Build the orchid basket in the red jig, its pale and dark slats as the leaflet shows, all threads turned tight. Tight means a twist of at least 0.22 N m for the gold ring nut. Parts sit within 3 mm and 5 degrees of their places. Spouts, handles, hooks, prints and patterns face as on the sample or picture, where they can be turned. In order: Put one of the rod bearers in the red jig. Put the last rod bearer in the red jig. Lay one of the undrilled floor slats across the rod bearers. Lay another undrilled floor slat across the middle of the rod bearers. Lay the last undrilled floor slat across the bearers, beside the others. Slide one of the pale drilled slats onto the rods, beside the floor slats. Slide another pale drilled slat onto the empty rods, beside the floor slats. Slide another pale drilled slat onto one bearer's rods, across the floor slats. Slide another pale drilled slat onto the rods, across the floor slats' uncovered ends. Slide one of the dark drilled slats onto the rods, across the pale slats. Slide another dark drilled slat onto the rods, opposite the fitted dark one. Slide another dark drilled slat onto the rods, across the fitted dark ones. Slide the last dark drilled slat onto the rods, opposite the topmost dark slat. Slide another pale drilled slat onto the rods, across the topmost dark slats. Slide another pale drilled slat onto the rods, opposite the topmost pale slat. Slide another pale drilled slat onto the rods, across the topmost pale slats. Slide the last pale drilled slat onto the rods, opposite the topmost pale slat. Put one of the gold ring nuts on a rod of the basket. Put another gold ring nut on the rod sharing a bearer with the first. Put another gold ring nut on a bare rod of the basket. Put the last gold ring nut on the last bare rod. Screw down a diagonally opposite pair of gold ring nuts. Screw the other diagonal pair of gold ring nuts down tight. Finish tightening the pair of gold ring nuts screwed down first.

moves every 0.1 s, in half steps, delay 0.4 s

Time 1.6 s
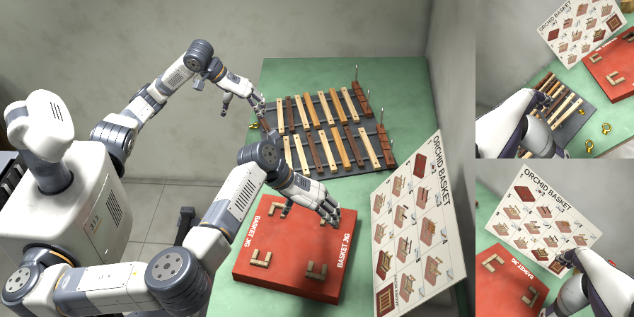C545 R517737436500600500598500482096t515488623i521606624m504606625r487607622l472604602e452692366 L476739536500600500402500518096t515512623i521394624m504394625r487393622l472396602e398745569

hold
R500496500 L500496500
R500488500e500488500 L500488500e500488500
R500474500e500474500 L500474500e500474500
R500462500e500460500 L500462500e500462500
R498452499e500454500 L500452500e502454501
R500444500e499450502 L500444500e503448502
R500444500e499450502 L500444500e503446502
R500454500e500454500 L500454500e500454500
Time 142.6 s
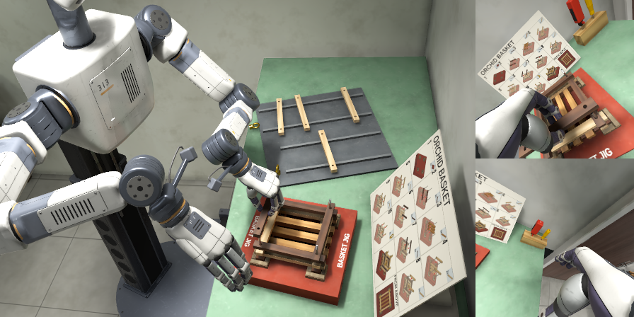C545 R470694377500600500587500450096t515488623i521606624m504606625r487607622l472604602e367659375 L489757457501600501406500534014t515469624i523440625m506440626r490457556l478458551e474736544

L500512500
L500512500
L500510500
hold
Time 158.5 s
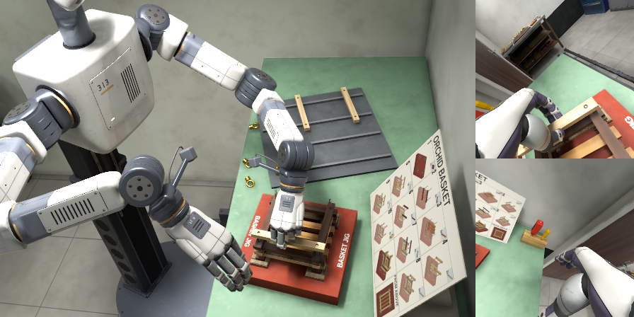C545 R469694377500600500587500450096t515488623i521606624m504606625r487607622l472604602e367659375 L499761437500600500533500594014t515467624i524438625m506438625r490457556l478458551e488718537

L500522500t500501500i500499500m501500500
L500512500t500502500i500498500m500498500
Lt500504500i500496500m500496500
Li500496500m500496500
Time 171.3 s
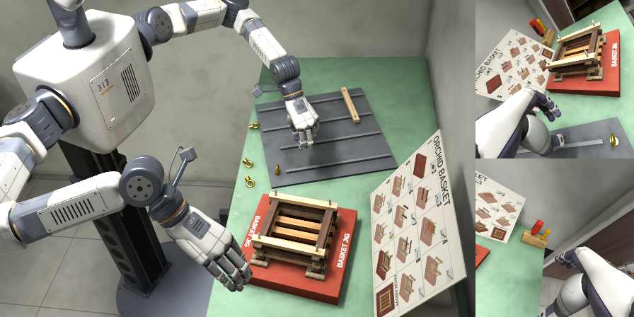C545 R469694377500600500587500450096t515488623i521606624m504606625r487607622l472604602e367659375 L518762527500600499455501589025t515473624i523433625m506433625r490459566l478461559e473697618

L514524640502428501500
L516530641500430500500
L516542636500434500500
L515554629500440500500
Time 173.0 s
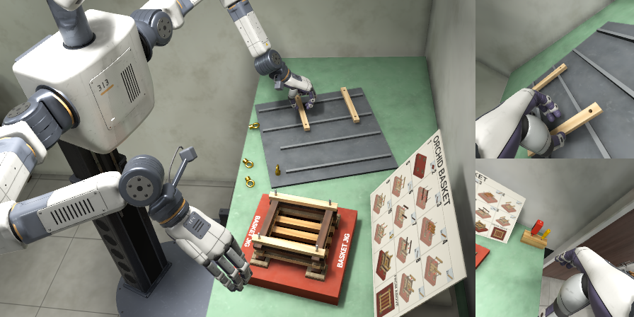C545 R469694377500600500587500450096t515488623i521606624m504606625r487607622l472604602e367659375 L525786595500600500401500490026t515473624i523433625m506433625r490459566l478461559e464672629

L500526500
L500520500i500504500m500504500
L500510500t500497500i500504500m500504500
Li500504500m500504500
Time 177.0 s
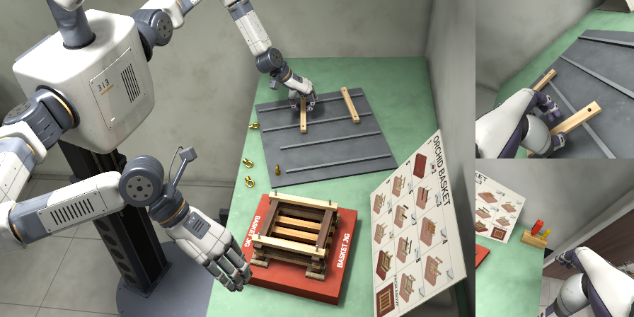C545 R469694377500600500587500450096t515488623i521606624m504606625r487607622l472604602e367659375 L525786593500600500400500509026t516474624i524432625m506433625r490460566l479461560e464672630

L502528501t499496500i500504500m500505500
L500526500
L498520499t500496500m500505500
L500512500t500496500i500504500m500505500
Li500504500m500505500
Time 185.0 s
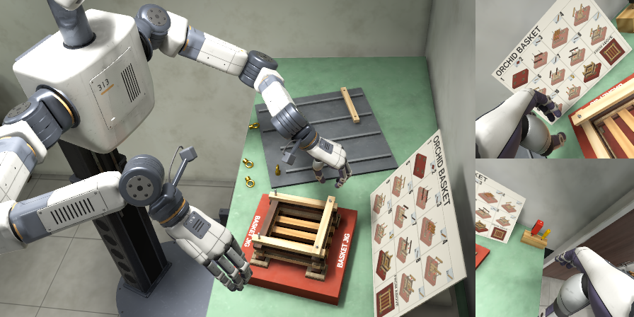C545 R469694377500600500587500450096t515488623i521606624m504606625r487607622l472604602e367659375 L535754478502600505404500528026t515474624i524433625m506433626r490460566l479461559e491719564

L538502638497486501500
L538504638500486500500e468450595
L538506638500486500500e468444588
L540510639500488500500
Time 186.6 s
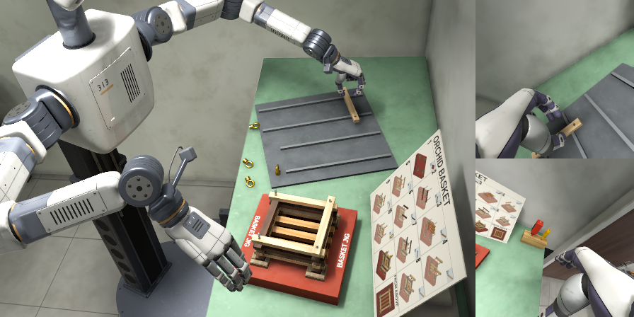C545 R469694377500600500587500450096t515488623i521606624m504606625r487607622l472604602e367659375 L565767585500600501400500496026t515474624i524433625m506433626r490460566l479460559e471691622

L500530504
L500512500
hold
hold
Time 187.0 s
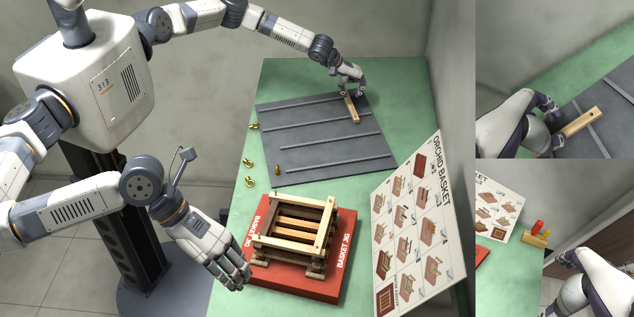C545 R469694377500600500587500450096t515488623i521606624m504606625r487607622l472604602e367659375 L569781599500600500400500491026t515474624i524433625m506433626r490460566l479460559e472699618

hold
L500510500
L500520500499500502500
L500530500
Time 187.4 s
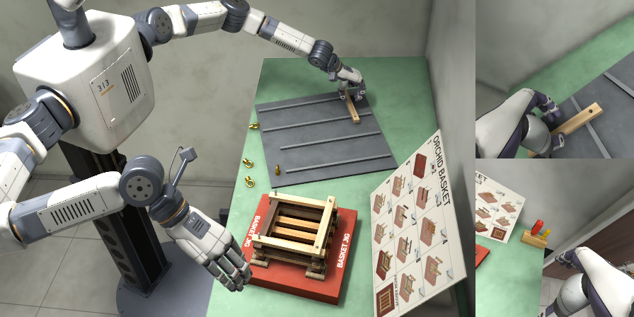C545 R469694377500600500587500450096t515488623i521606624m504606625r487607622l472604602e367659375 L569785599500600500400500490026t515474624i524433625m506433626r490460566l479460559e473700617

L500530500t500495500i500504500m500506499
L500530500
L500522500t500495500i500504500m500505500
Lt500496500i500504500m500504500
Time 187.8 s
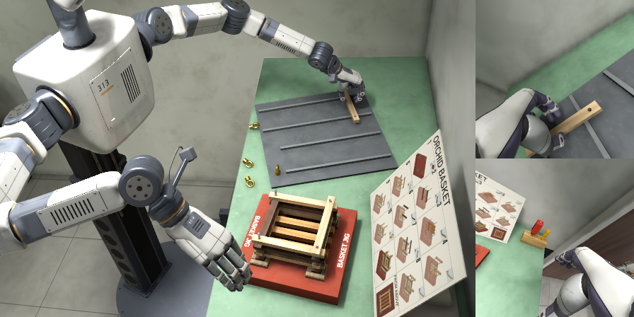C545 R469694377500600500587500450096t515488623i521606624m504606625r487607622l472604602e367659375 L568787599500600500400500490026t515474624i524433625m506433626r490460566l479460559e473702617

L500504500t500501500i500504500m500499500
Lt501496499i499501500m500502499
Lt501487496i499504498m500506497r500500498l500500499
Lt502479493i498507497m499509496r500500497l500500497
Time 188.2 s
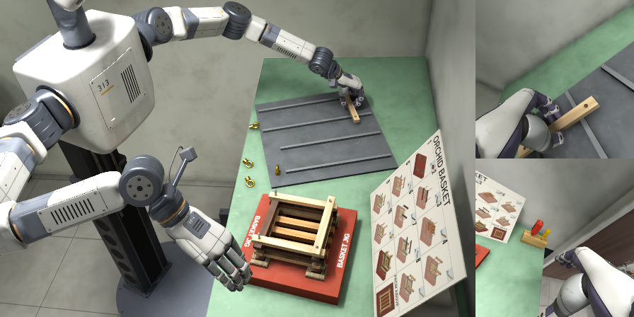C545 R469694377500600500587500450096t515488623i521606624m504606625r487607622l472604602e367659375 L569793599500600500400500490017t515470625i524437625m506438625r490460566l479460559e473705614

Lt502478493i498509497m499510496
L500498500t502480493r500500497l501500498
L500484500r500500497l501499498
L499464497i499510497l501499498
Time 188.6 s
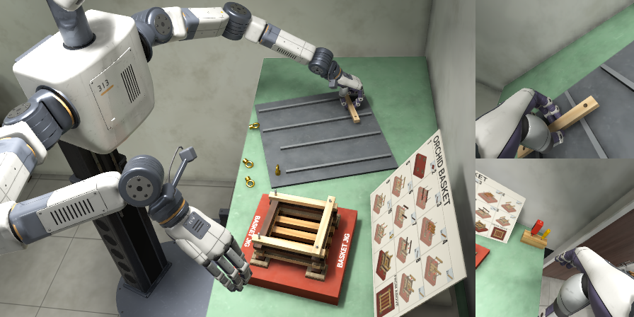C545 R469694377500600500587500450096t515488623i521606624m504606625r487607622l472604602e367659375 L569793599500600500400500490015t515468624i524438625m506439625r490460565l479460558e473706614

L495438493500502500500r500500497l500500498
L487420479500504500500l500500498
L473404454500506500500r500499497l500500498
L460400426500508500500
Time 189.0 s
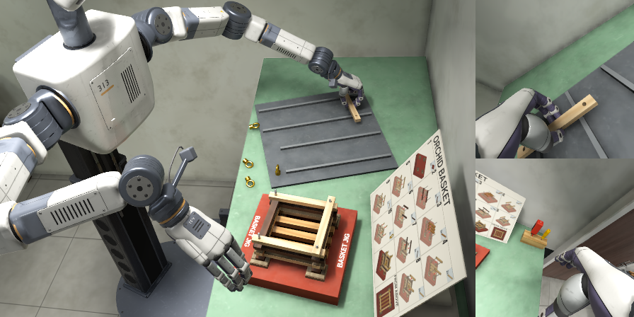C545 R469694377500600500587500450096t515488623i521606624m504606625r487607622l472604602e367659375 L568792599500600500400500490014t515467624i523438625m506439625r491460561l479460556e473705614

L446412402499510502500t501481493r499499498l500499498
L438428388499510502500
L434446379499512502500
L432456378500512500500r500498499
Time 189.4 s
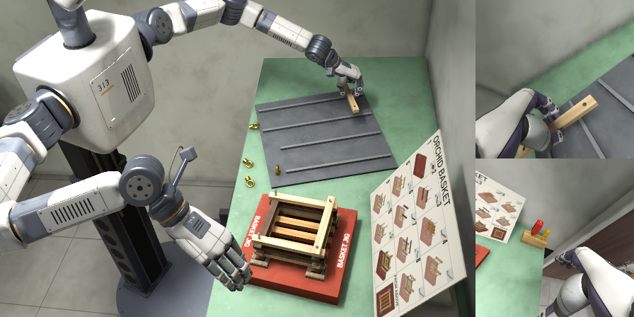C545 R469694377500600500587500450096t515488623i521606624m504606625r487607622l472604602e367659375 L565775593500600500400500493014t515467624i523438625m506439625r491459558l479460553e471695621

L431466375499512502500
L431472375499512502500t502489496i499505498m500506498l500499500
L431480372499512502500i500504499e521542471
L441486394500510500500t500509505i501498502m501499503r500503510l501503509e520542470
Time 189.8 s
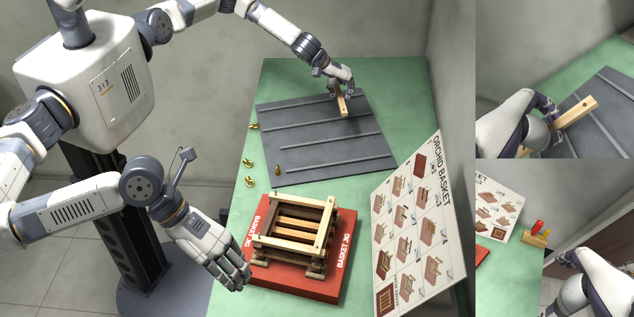C545 R469694377500600500587500450096t515488623i521606624m504606625r487607622l472604602e367659375 L553762572500600500400500500013t515467624i523438625m506439625r490459556l478459551e469687624

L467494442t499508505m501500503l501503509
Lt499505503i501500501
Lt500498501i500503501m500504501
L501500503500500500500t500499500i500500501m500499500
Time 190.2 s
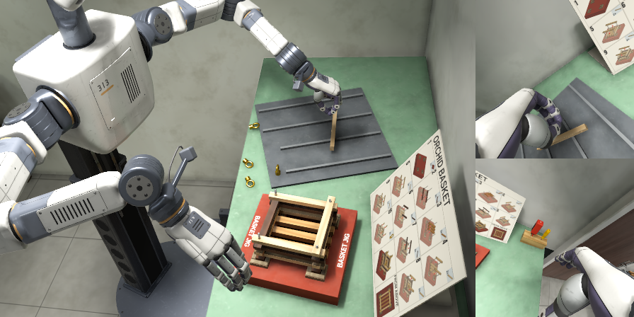C545 R469694377500600500587500450096t515488623i521606624m504606625r487607622l472604602e367659375 L540757548500600500400500508000t516454620i523445623m506447622r490457556l478458551e472692621

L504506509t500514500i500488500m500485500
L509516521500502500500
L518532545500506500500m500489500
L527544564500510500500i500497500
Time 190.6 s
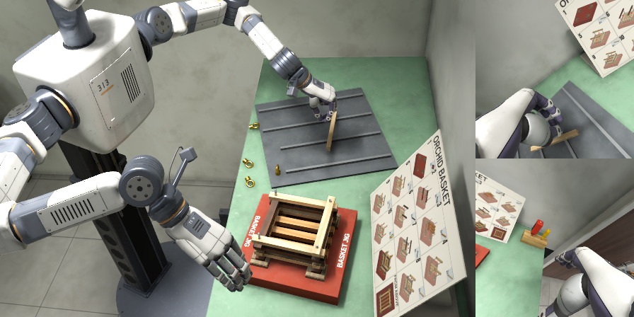C545 R469694377500600500587500450096t515488623i521606624m504606625r487607622l472604602e367659375 L537756543500600500400500509000t515459624i524445626m506448626r490460566l479461560e473695619

L532566581500516500500
L536584590498520499500
L531592578498518499500
L522588554498514499500
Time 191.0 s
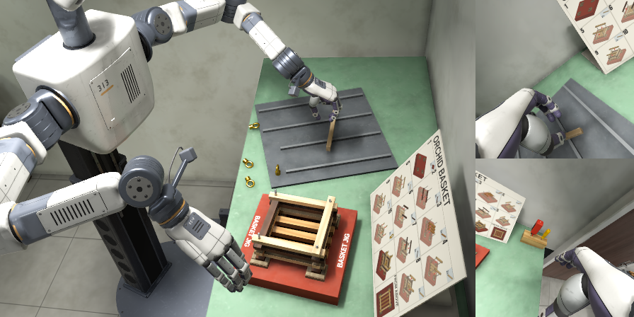C545 R469694376500600500587500450096t515488623i521606624m504606625r487607622l472604602e367659375 L539760549500600501401500512025t515473624i524433625m507433625r490460566l479461560e472694620

L512570528500510500500
L505550512500506500500
R498500499 L502526504
L500512500
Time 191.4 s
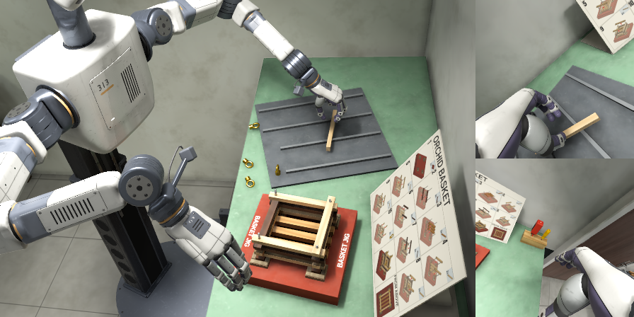C545 R469694377500600500587500450096t515488623i521606624m504606625r487607622l472604602e367659375 L546776564500600500403500523026t515474624i524433625m507433625r490460566l479461560e469691623

hold
hold
L502510501500498500500
L502522501500496500500
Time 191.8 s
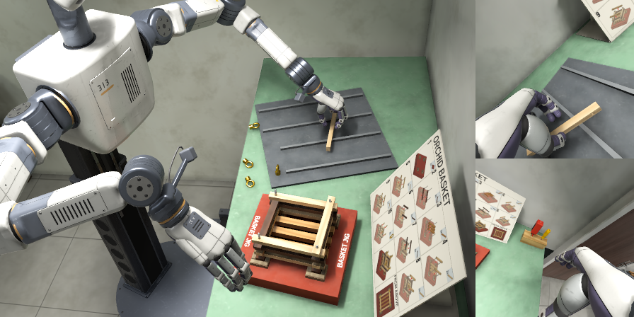C545 R469694377500600500587500450096t515488623i521606624m504606625r487607622l472604602e367659375 L547785567500600500404500527026t515474624i524433625m507433625r490460566l479461560e469696622

L503530502
L504530505
L504522505
L505512503
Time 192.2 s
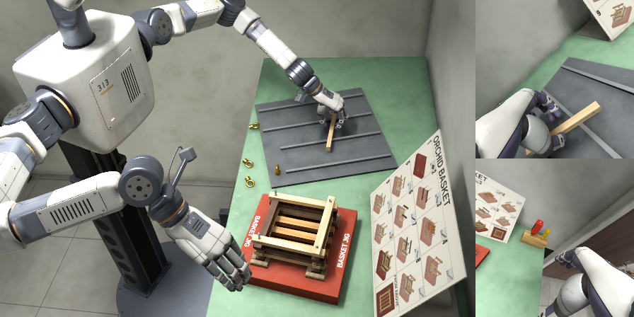C545 R469694377500600500587500450096t515488623i521606624m504606625r487607622l472604602e367659375 L547786567500600500404500526026t515474624i524433625m507433625r490460566l479461560e469697622

L506502501
L508498498
L511494497
L511490497
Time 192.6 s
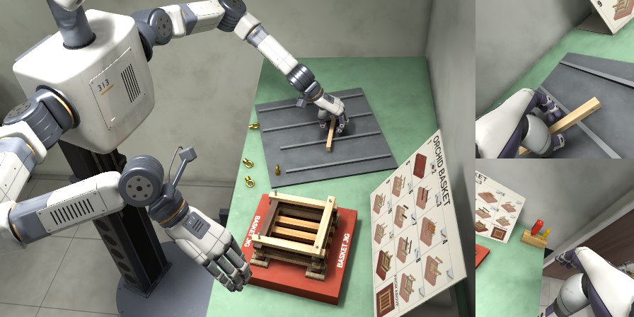C545 R469694377500600500587500450096t515488623i521606624m504606625r487607622l472604602e367659375 L548791568500600500403500525026t515474624i524433625m507433625r490460566l479461560e469701620

L513488498
L514490496
L515492495
L515494495
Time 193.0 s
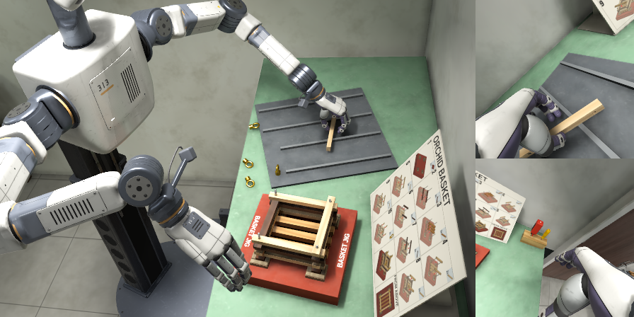C545 R469694377500600500587500450096t515488623i521606624m504606625r487607622l472604602e367659375 L550791567500600500403500525026t515474624i524433625m507433625r490460566l479461560e470701619

L509492496
L505488496
L494484494
L487484495
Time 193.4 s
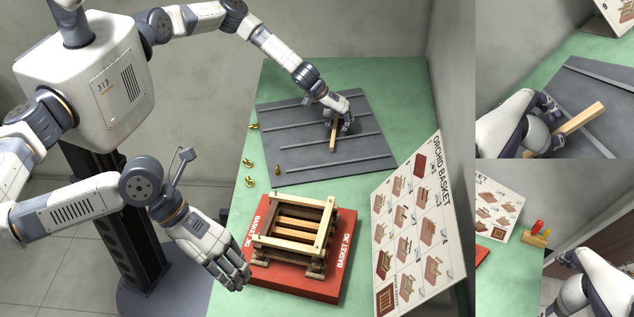C545 R469694377500600500587500450096t515488623i521606624m504606625r487607622l472604602e367659375 L552789567500600500403500525026t515474624i524433625m507433625r490460566l479461560e471701618

L488490497
hold
hold
L500500500
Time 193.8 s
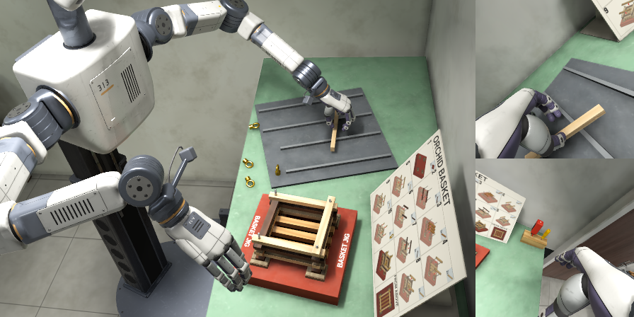C545 R469694377500600500587500450096t515488623i521606624m504606625r487607622l472604602e367659375 L552787566500600500403500525026t515474624i524433625m507433625r490460566l479461560e471701618

hold
L498504503500498500500t500497500i500502500m500502500
L494510510500496500500t501491498i499505499m500505498r500499498l500500498
L492520514500494500500t500496499i500502499m500502499r500499500l500500499
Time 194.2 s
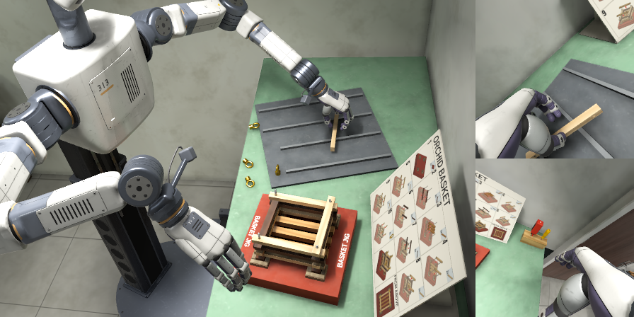C545 R469694377500600500587500450096t515488623i521606624m504606625r487607622l472604602e367659375 L551786565500600500403500525026t515474624i524433625m507433625r490460566l479461560e471699619

L496524511t501490498i499505499m499505499r500499498l500500498
L497524505t499500501i500502501m500503501r500500501l500500501
L499520502
L500514500t499506502i501503501m500503501
Li500505500m500505500
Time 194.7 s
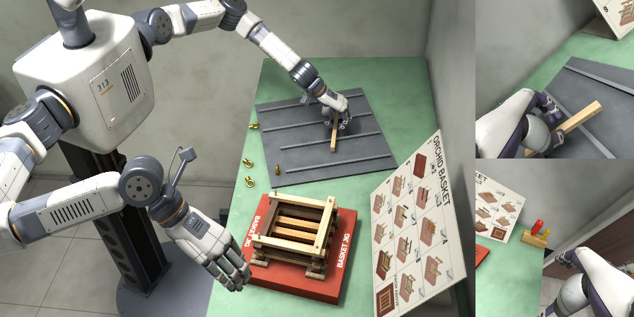C545 R469694377500600500587500450096t515488623i521606624m504606625r487607622l472604602e367659375 L550787567500600500403500523017t516468623i523436625m507436624r490460565l479461559e470700619

Li500506500m500505500
L500500500i500506500m500505500
Li500506500m500505500
Lm500505500
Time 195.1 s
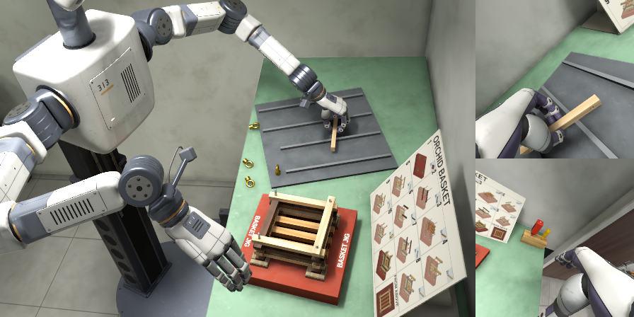C545 R469694377500600500587500450096t515488623i521606624m504606625r487607622l472604602e367659375 L550791568500600500403500522014t515468624i524439626m506439625r490460566l479461559e470702619

L497496501501498503500t501491498i499503499m500502499
L497492501501498505500t502482495i499505497m499504497r500500498l500500498
L497490501504496514500t503474492i498509496m499507495r500500497l501500497
L495490501504494521500i497511495m499510494
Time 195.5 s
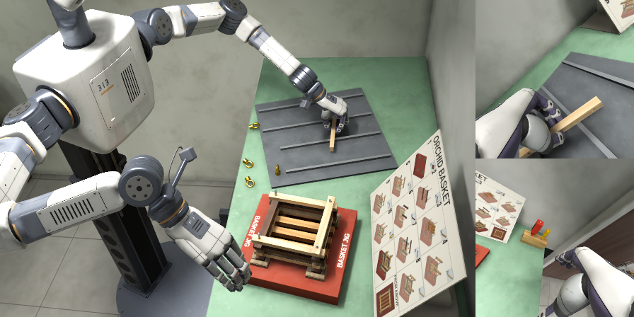C545 R469694377500600500587500450096t515488623i521606624m504606625r487607622l472604602e367659375 L550791568500600500403500522012t515472625i524445626m506445626r490460566l479461560e470702618

L491492504506492534500i497512495m499511494r500500497l501499497
L488496505507490543500i497513495r500500497
L484498504509488552500l500500498
L481502505509486556500r500500497l500500498
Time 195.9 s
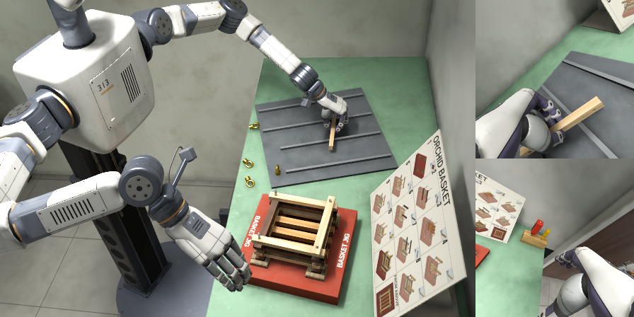C545 R469694377500600500587500450096t515488623i521606624m504606625r487607622l472604602e367659375 L550791568498600500402498521009t515469624i524445626m506445626r490460565l478461559e471701618

L482504508505486559500
L482508508504486558500r500499497l500499498
L483510506505488551500
L484512504504490544500
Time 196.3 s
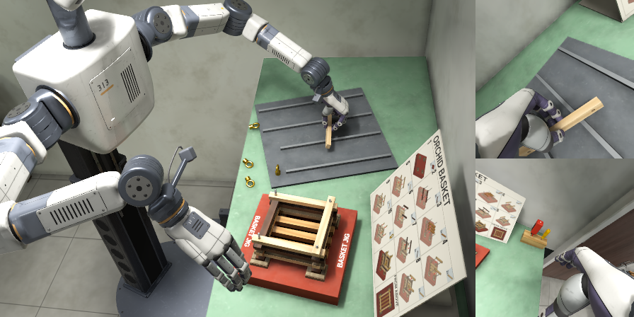C545 R469694377500600500587500450096t515488623i521606624m504606625r487607622l472604602e367659375 L546789569470595504406470513008t515468625i524446626m505445625r490460561l479460555e475703614

L488512505502492533500r499499499l500499499
L493510505501496522500
L496508502501498510500
L499506502t502478492r500499499l500499499
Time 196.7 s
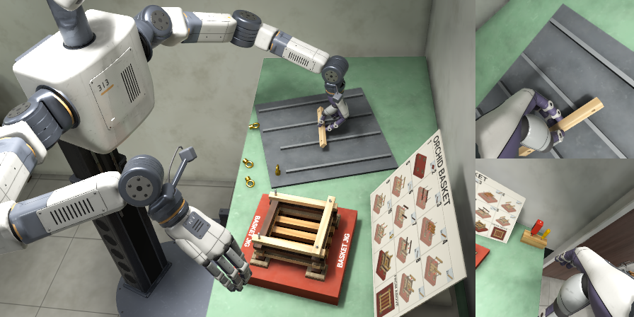C545 R469694377500600500587500450096t515488623i521606624m504606625r487607622l472604602e367659375 L541790570437577503423437504008t514469625i524446626m505445625r490459558l479460552e482708602

hold
hold
L500500500
hold
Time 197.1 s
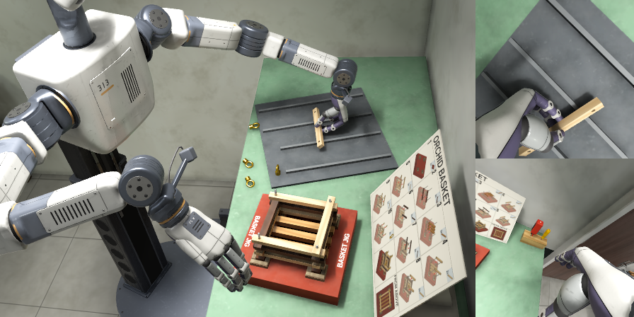C545 R469694377500600500587500450096t515488623i521606624m504606625r487607622l472604602e367659375 L539791571425566501434425501008t514469625i524446626m505445625r490458557l478459552e486711593

hold
L500502500
L500504500t502483495i498509496m500508496
L497502501t501494499i499503499m500503499
Lt500501500i500499500m500499500
L500496500t500503500i500497500m500497500
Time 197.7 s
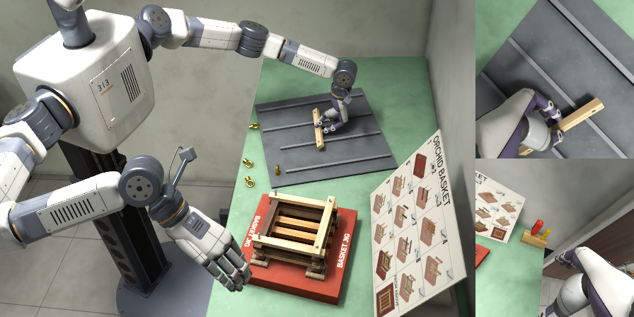C545 R469694377500600500587500450096t515488623i521606624m504606625r487607622l472604602e367659375 L539792571424566501434424500008t514468624i524446626m505445625r490457556l478458551e486711593

L504496500t500504500i500495500m500495500
L510494499t501504499i500490499m500492499r500500503l501502503
L514494499m500493500r500501503l500501502
L514490499501500491500i500492500m501493500r500502507l500501504
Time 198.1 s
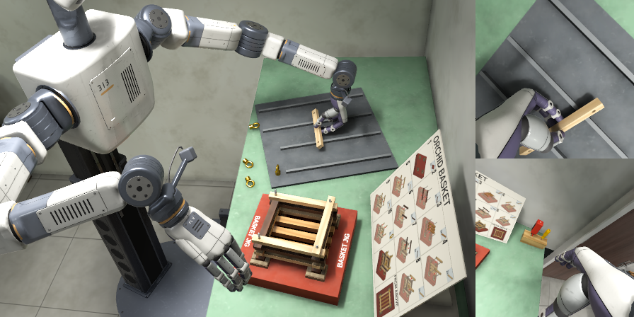C545 R469694377500600500587500450096t515488623i521606624m504606625r487607622l472604602e367659375 L539792571424566501434424500011t514470625i524445626m505444626r490457556l478458551e486711593

L510486499500500479500t501500500l500501502
L500482500500500463500i500498500r500500504l501502504e464470586
L490478501499502451500r500500502l501502503
L481478501497502441500r500500502l501501504
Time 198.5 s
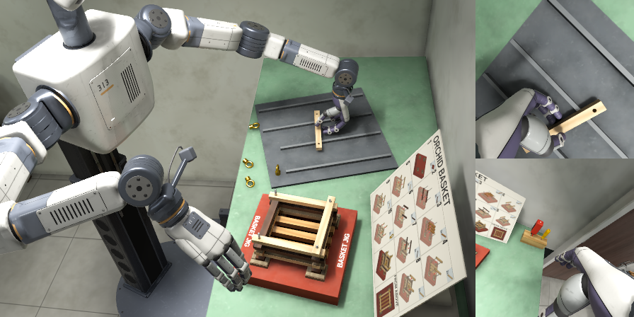C545 R469694377500600500587500450096t515488623i521606624m504606625r487607622l472604602e367659375 L540791571425566501434425500023t515474624i524436625m505437625r490458558l478459553e487711592

L477480496497502433500r500500502l500500502
L476484493498502432500r500500502
L475488490498502436500l500500501
L480492491496502447500
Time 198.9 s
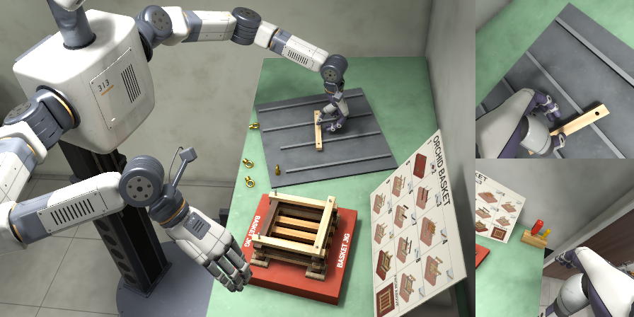C545 R469694377500600500587500450096t515488623i521606624m504606625r487607622l472604602e367659375 L541788571445583502417445501027t515474624i524432625m506433625r490459564l479461557e481706605

L486496492496502459500
L494498494498500476500
hold
hold
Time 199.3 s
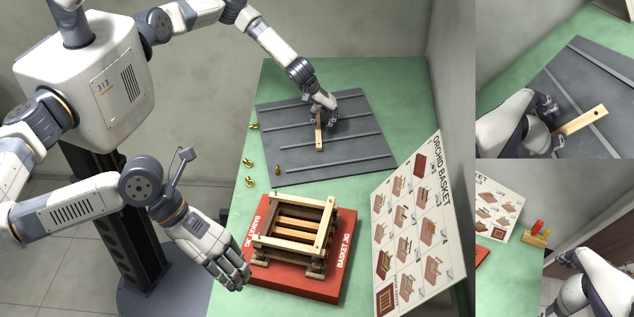C545 R469694377500600500587500450096t515488623i521606624m504606625r487607622l472604602e367659375 L538786570485599502401485503027t515474624i524432625m506433625r490459566l479461559e471695621

hold
hold
L495508501500504500500
L490518501498508499500
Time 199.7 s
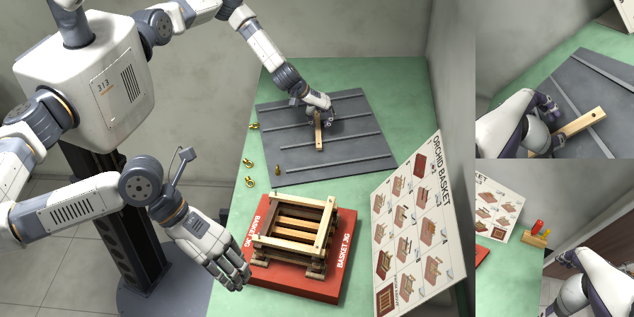C545 R469694377500600500587500450096t515488623i521606624m504606625r487607622l472604602e367659375 L538786569500600500400500503027t515474624i524432625m506433625r490459566l479461560e468692624

L488528500500508500500
L493530500500506500500t500496500i500504500m500505500
L497526501
L499520502t500496500i500504500m500505500
Lt500496500i500504500m500505500
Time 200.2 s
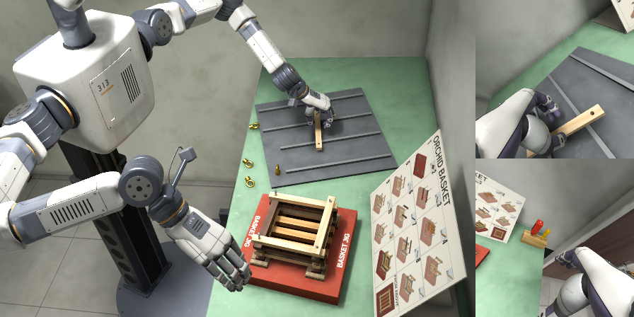C545 R469694377500600500587500450096t515488623i521606624m504606625r487607622l472604602e367659375 L537787569500600500400500505027t515474624i524432625m506433625r490459566l479461560e468693624

L500504500i500504500m500505500
Lt499501500i500505500m500500499
Lt500496499i499501500m500503499
L500502500t501487496i499504498m500506497r500500497l500499498
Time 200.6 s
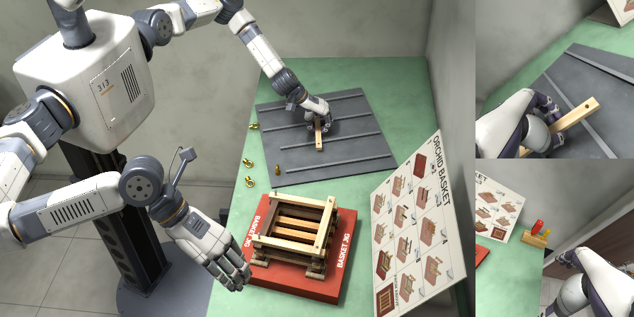C545 R469694377500600500587500450096t515488623i521606624m504606625r487607622l472604602e367659375 L536792569500600500400500508019t515471624i524436625m506437625r490459566l479461560e467696623

Lt502479493i498507497m499510496l501500497
Lt502478493i499509497m499510496r500500497l501499497
L500502500r500500497l501499497
Lt502480493m500511495r500500497
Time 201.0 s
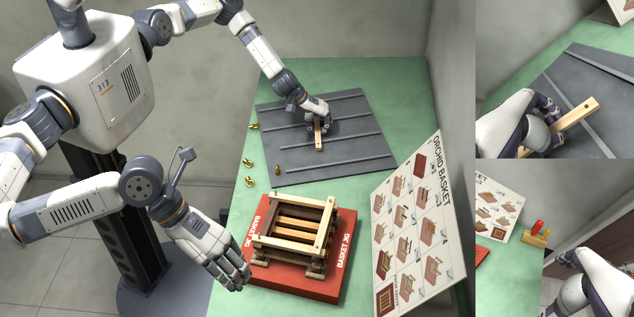C545 R469694377500600500587500450096t515488623i521606624m504606625r487607622l472604602e367659375 L536793569500600500400500508017t515471625i524439626m506439625r490459566l479461560e467696623

Li498509497r500500497l500500498
Lr500500497l500500498
hold
Lr500499497l500499498
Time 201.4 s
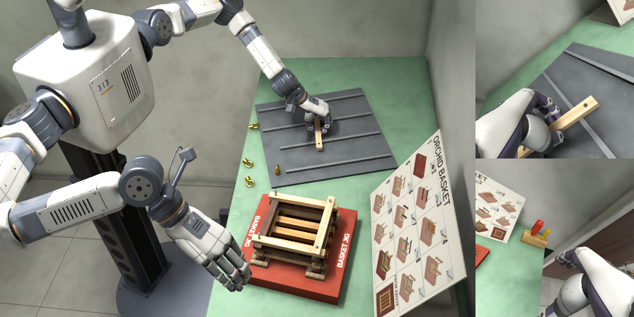C545 R469694377500600500587500450096t515488623i521606624m504606625r487607622l472604602e367659375 L536793569500600500400500508014t515468624i524439625m506440625r490459563l479460556e467696623

L500492500
L500476500
L499452497r500499498l500499499
L495426488499502502500
L488404470500504500500
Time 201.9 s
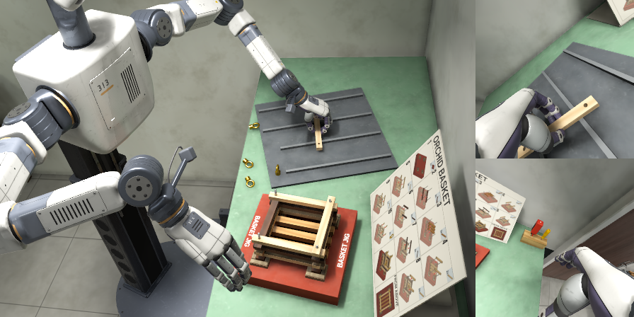C545 R469694377500600500587500450096t515488623i521606624m504606625r487607622l472604602e367659375 L536793569500600500400500508014t516468624i523439625m507440625r490459559l479460553e467696623

L477390440500506500500
L465396413500508500500
L455412393499510502500
L450434379499510502500
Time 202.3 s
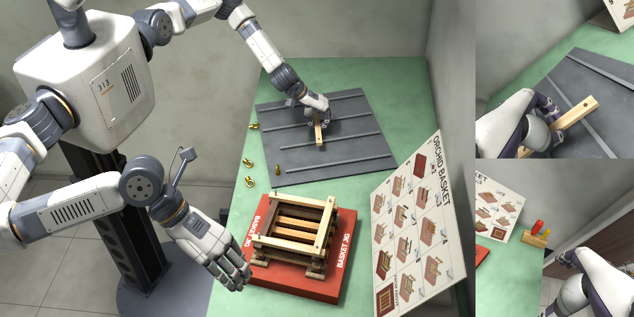C545 R469694377500600500587500450096t515488623i521606624m504606625r487607622l472604602e367659375 L536785569500600500400500508014t516468624i523439625m507440625r490458556l478458551e467690625

L448448370500510500500e530572457
L447462368502510501500e538590439
L445472364502510501500e542600420
L442480360499510502500e543602402
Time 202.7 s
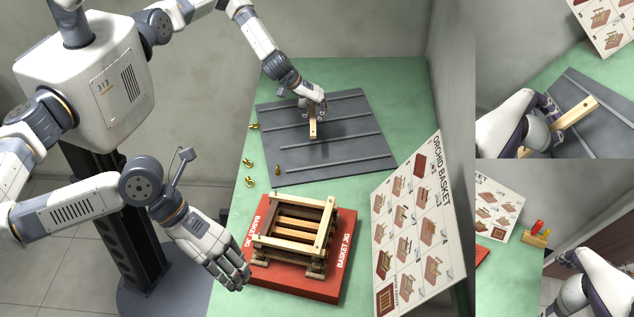C545 R469694377500600500587500450096t515488623i521606624m504606625r487607622l472604602e367659375 L529765554500600500401500513014t516468624i523439625m507440625r490458556l478458551e468685626

L444486361500512500500e541594390
L443490363500512500500e537584376
L441494362500510500500e531576366
L441496362500510500500e524564359
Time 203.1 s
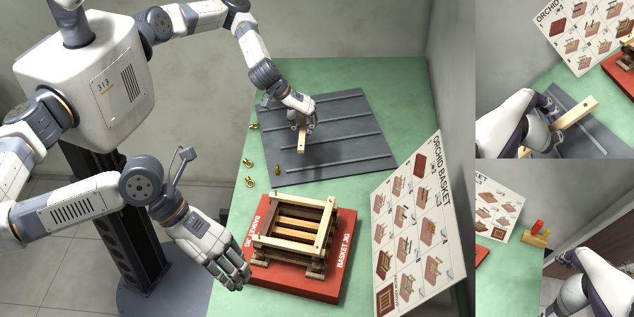C545 R469694377500600500587500450096t515488623i521606624m504606625r487607622l472604602e367659375 L519757528500600500402500520014t516468624i523439625m507440625r490458556l478458551e475701615

L444500361500510500500e516552357
L443500363500510500500e509540357
L444500366499508502500e501530359
L450502379499506502500e493520373
